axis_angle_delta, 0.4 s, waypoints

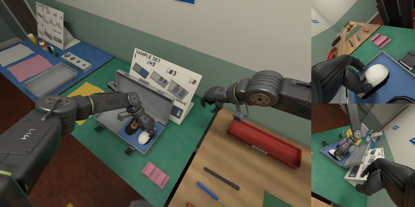R 445 -199 291, 7 -6 -100, 67 75 0, 11, tips 13 22 104, 13 56 105, 5 36 63, -8 34 55, -18 33 50. L 466 46 55, -2 1 -100, 57 82 0, 40, tips 13 -15 105, 20 -64 105, 4 -72 109, -8 -34 56, -18 -33 50. Base. Head 0 52. Camera 131 -1 727, 61 0 -79, 0 -100 0

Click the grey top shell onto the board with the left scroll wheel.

right position: -0.3 0.0 0.1; rotation: -0.20 -0.51 0.84 0.2; gripper: 1.1; thumb: 0.0 0.1 0.0; index: 0.0 0.0 0.0; middle: 0.0 0.0 0.0; little: 0.0 0.0 0.0
left position: -0.5 1.3 5.4; rotation: 0.03 -0.04 1.00 6.6; gripper: 3.5; thumb: 0.0 -0.1 0.0; index: 0.0 0.1 0.1; middle: 0.1 0.8 -0.3; ring: 0.0 0.0 0.0; little: 0.0 0.1 0.0
base: 0.0 0.0 0.0
head: -0.1 0.0
